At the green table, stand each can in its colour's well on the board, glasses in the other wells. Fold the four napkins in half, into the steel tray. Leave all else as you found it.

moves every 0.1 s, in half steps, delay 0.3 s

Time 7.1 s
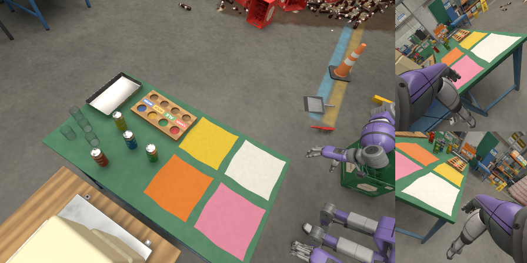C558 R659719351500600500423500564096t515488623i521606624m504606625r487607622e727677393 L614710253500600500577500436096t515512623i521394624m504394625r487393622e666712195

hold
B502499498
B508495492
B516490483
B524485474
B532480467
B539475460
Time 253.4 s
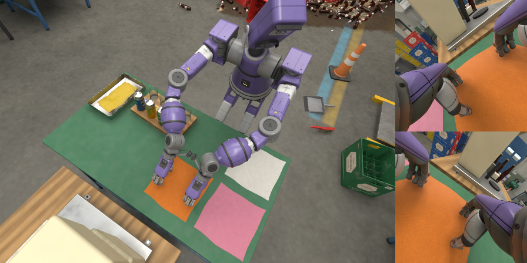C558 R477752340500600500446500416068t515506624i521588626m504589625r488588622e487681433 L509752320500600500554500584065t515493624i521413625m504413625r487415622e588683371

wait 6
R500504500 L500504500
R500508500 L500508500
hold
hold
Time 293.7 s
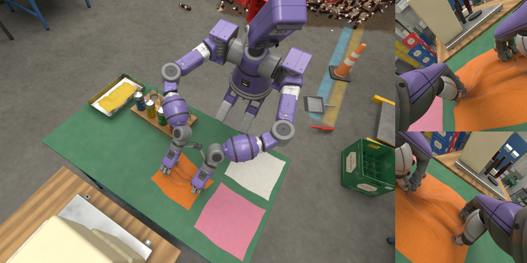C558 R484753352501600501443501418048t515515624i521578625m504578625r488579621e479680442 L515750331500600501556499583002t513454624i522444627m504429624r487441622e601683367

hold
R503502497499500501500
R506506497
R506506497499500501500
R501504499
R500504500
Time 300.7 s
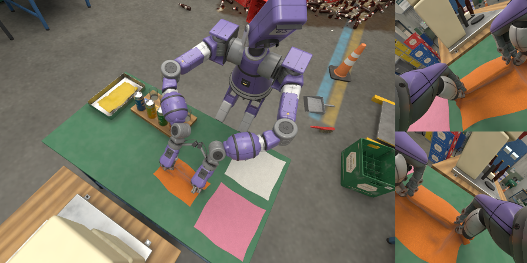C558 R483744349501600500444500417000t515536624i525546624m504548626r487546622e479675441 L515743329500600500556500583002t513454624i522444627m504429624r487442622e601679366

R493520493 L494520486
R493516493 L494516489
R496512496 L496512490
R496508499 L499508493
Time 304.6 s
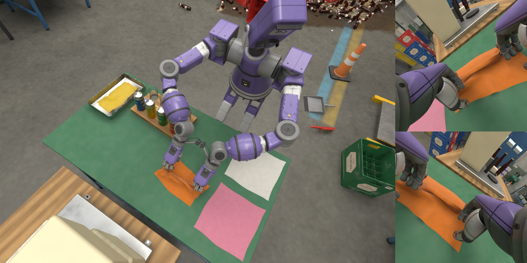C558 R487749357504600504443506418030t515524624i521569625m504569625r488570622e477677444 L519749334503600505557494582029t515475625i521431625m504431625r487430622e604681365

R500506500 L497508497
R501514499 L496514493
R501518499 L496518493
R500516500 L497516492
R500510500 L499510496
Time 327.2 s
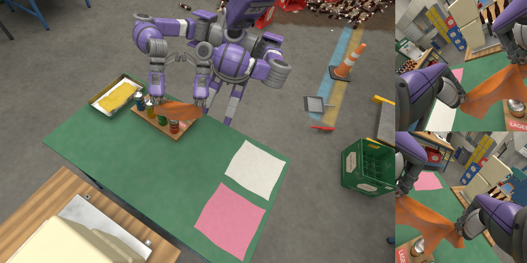C558 R471678399500600500497500400000t514535623i522544623m504544624r487547622e443648489 L510678399500600499503501600000t516464623i517451625m505456625r487453622e585637407

B483462515
Ri497491496 B482461515
B482461515
B482461515
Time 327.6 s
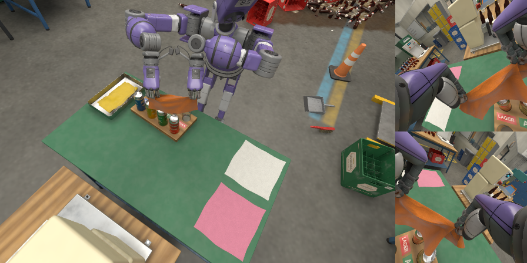C558 R464678408500600500502500400000t514535623i522544623m504544624r487547622e433648497 L503678410500600499498501600000t516464623i517451625m505456625r487453622e578637421

B482459516
Ri499490495 B481458517
B481459516
B481459516
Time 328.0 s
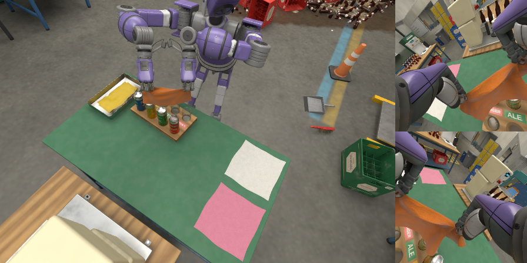C558 R457678418500600500507500400000t514535623i520545624m504544624r487547622e422648505 L496678421500600499494501600000t516464623i517451625m505456625r487453622e570637436

B482460516
Ri497492496 B482460516
B482460516
B482460516
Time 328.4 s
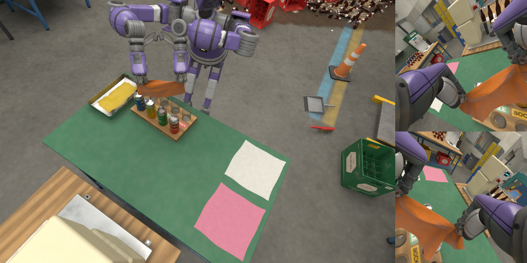C558 R449678428500600499512500401000t514535623i522543623m504544624r487547622e409648513 L487678433500600499489501599000t516464623i517451625m505456625r487453622e561637451

B482460516
B482460515
B483462515
B483463515
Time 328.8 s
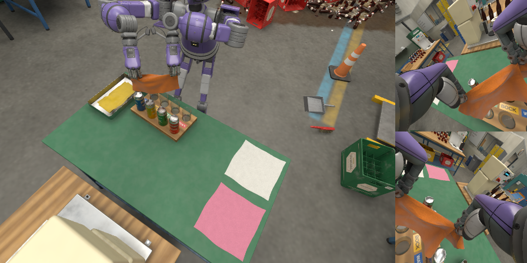C558 R441678437500600500516500401000t514535623i523543623m504544624r487547622e397648520 L479678444500600499484501599000t517464623i517452625m505456624r487453622e551637466

B483463515
B484464514
Ri496493497 B484466513
B485467513
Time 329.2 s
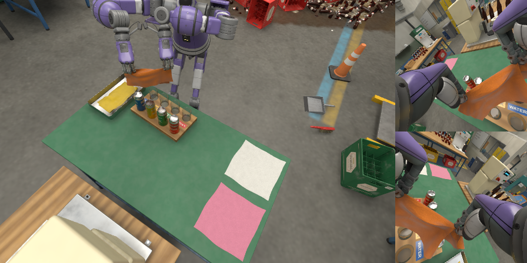C558 R432678445500600500521500402000t514535623i523543623m504544624r487547622e384648526 L470678454500600499479501598000t517464623i517452625m505456624r487453622e541637479

B486468513
Ri498491496 B486469512
B486471511
Ri499490495 B487473511
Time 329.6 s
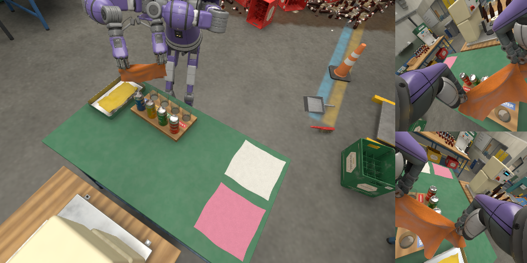C558 R424678452500600499525500403000t514536623i522544624m504545624r487547622e373648532 L462678463500600499475501597000t517464623i517452625m505456624r487453622e532637491

B488474511
Rt504518494 B489476509
B490477508
B490479508
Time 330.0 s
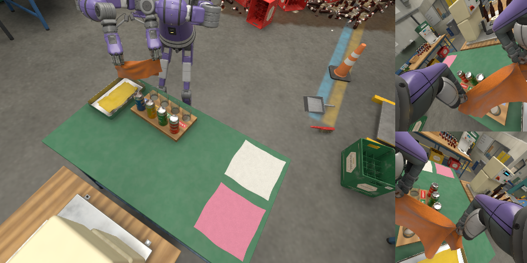C558 R417678458500600499528500404000t513535623i519545623m504545624r487547622e363648536 L454678470500600499472501596000t517464623i517452625m505456624r487453622e523637501

B491481508
B492483507
B493485506
B494487505
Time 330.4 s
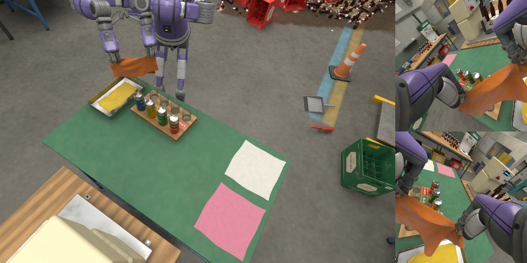C558 R412678462500600499531500405000t513535623i521544623m504545624r487547622e355648539 L448678475500600499470501595000t517464623i517452625m505456624r487453622e516637508

B495489504
B496491504
B497493503
B498495502
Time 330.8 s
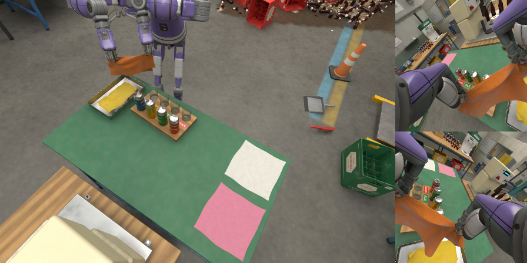C558 R408678465500600499532500405000t513535623i521544623m504545624r487547622e350648540 L445678478500600499468501595000t517464623i517452625m505456624r487453622e512637513

hold
B499499501
B499498502
B500495504
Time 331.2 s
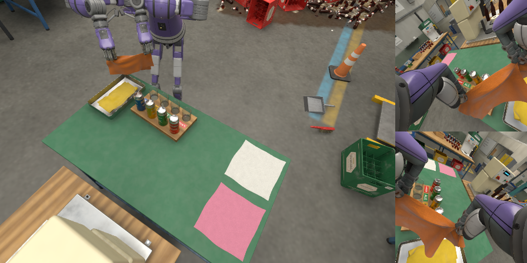C558 R407678466500600499533499406000t513535623i521544623m504545624r487547622e348648541 L443678480500600499467501594000t517464623i517452625m505456624r487453622e509637515

B500491507
B499488509
B498486511
B498484513
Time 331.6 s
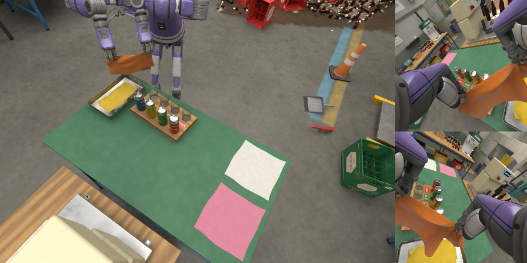C558 R407678466500600499534500406000t513535623i521544623m504545624r487547622e347648541 L443678480500600499466501594000t517464623i517452625m505456624r487453622e509637515

B499481516
B499478518
B498476520
B498473522
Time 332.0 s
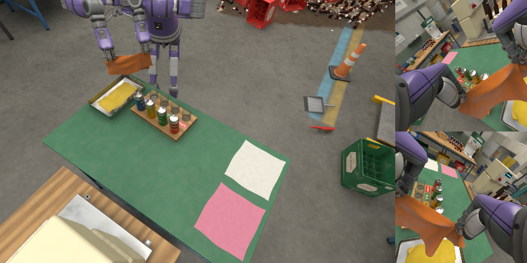C558 R406678465500600499537500407000t513535623i521544623m504545624r487547622e343648538 L441678481500600499463501593000t517464623i517452625m505456624r487453622e506637518

B498471523
B497469524
B497468526
B498466528
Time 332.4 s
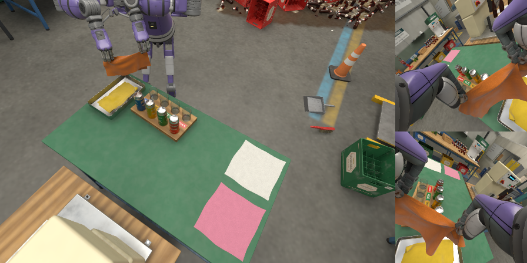C558 R403678464500600499543500410000t513535623i521544623m504545624r487547622e337648533 L438678482500600499457501590000t517464623i517452625m505457624r487453622e501637523

B498465529
B498463530
B497463530
B497462531
